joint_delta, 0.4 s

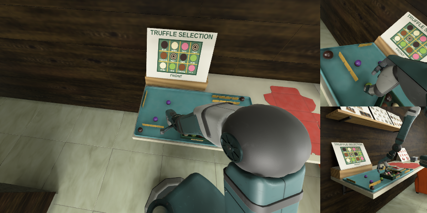R joints -70 32 126 -15 7, 209 473 91, -6 3 -100, 42 91 0, 22, tips 15 21 125, 15 73 125, 7 43 74. Torso joints 710. Base. Head 55 58. Camera -21 229 797, 30 43 -85, 82 -57 0

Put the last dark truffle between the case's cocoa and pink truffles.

R393542433522546499t500500500m500500500 B500500500 E499500
